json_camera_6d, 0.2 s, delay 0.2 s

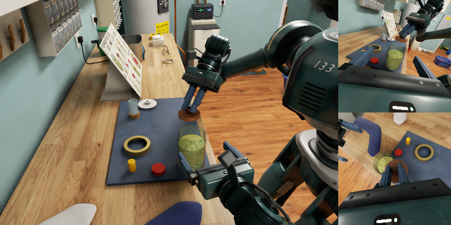R 61 -14 759, -42 91 -4, -76 -32 56, 19. L 86 97 607, -31 -42 86, 95 -19 25, 110. Base. Camera 578, -2 -85 -53
{"right": {"position": [0.061, -0.014, 0.759], "rotation": [-0.497, -0.265, -0.826, -0.761, -0.325, 0.562], "gripper": 0.019}, "left": {"position": [0.086, 0.097, 0.607], "rotation": [-0.059, -0.889, -0.455, 0.950, -0.190, 0.249], "gripper": 0.110}, "base": [0.000, 0.000, 0.000]}

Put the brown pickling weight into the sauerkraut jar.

{"right": {"position": [0.068, 0.007, 0.729], "rotation": [-0.463, -0.265, -0.846, -0.792, -0.305, 0.529], "gripper": 0.013}, "left": {"position": [0.086, 0.097, 0.607], "rotation": [-0.059, -0.889, -0.455, 0.950, -0.190, 0.249], "gripper": 0.110}, "base": [0.000, 0.000, 0.000]}
